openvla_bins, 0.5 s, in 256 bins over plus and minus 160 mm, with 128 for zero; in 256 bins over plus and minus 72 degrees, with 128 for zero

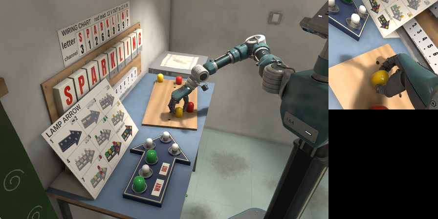R 76 5 1283, -5 84 55, -94 14 -30, 36, tips 15 20 125, 24 71 126, 6 71 126, -10 40 66, -22 39 59. Base. Camera 758, 3 -83 -55

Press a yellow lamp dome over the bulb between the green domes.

128 128 128 128 128 128 49 132 157 114 127 117 123 127 117 121 128 128 125 129 129 126 128 128 128
